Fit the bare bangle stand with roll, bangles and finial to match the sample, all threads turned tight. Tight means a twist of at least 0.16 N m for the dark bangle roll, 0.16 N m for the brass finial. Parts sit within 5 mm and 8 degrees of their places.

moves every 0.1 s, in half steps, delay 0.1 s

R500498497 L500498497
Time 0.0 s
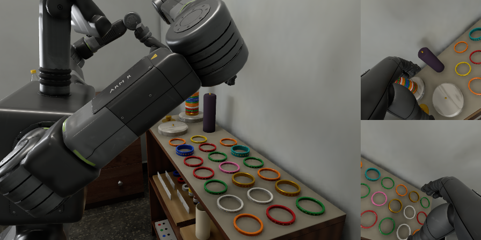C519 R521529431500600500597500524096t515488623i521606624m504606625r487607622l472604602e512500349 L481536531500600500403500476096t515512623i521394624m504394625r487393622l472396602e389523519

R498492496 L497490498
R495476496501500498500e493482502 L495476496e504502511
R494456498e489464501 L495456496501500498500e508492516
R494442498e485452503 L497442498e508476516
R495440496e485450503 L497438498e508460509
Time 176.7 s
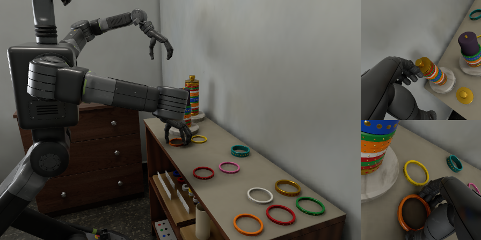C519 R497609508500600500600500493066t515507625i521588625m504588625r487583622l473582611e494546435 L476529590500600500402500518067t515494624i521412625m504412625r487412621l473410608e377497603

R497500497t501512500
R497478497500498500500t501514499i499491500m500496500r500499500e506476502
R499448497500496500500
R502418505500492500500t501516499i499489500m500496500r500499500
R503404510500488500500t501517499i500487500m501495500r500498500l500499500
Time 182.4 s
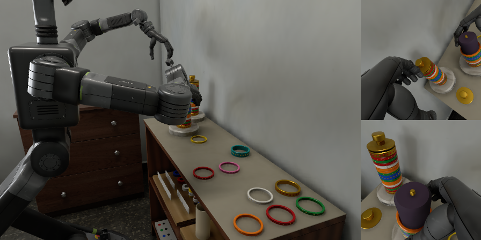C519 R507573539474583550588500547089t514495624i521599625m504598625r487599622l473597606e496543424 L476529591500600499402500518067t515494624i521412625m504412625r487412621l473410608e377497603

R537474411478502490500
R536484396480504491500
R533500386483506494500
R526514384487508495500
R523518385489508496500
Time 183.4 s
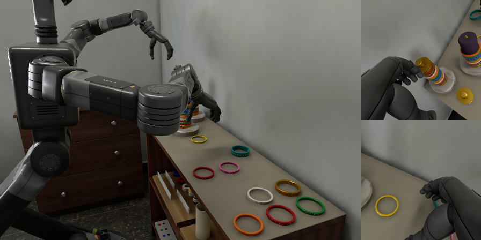C519 R522578485486594531593502536089t514495624i521599625m504598625r487599622l473597606e488536383 L476529590500600500402500518067t515494624i521412625m504412625r487412621l473410608e377497603

R523520385489508496500
R523522385491508497500
R521522386490508498500
R523522385490510498500
R523520385490510498500
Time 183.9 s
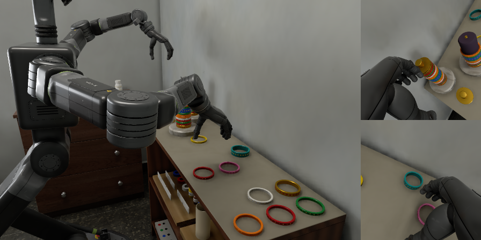C519 R528583457490597523596502529089t514495624i521599625m504598625r487599622l473597606e476534366 L476529590500600500402500518067t515494624i521412625m504412625r487412621l473410608e377497603

R523522385488508498500
R523520385489508496500
R522520387491508497500
R523520385491510497500
R524520387491510497500
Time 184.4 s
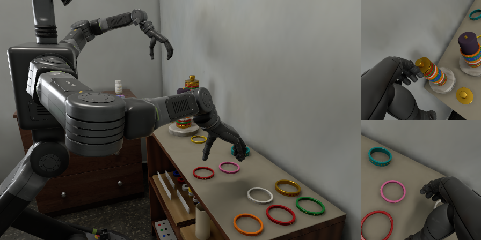C519 R534589428494599515598502522089t514495624i521599625m504598625r487599622l473597606e463531354 L476529590500600500402500518067t515494624i521412625m504412625r487412621l473410608e377497603

R524522387488508498500
R524522387488508498500
R522522387489510496500
R522526389489510496500
R523530391489510496500
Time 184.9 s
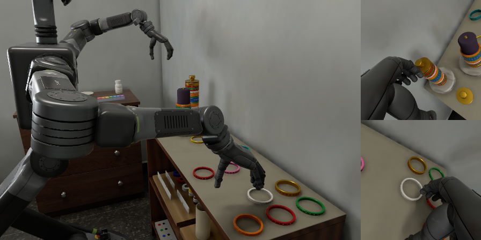C519 R540595399498600506599501514089t514495624i521599625m504598625r487599622l473597606e454529348 L476529590500600500402500518067t515494624i521412625m504412625r487412621l473410608e377497603

R521532403491508497500
R516530421492508497500
R510520450494504498500
R504508478496502499500
hold
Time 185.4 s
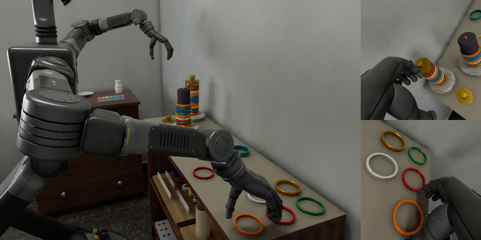C519 R544602382500600501600500509089t514495624i521599625m504598625r487599622l473597606e452529347 L476529590500600500402500518067t515494624i521412625m504412625r487412621l473410608e377497603

R499498502
hold
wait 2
R500498504
hold
R500498504
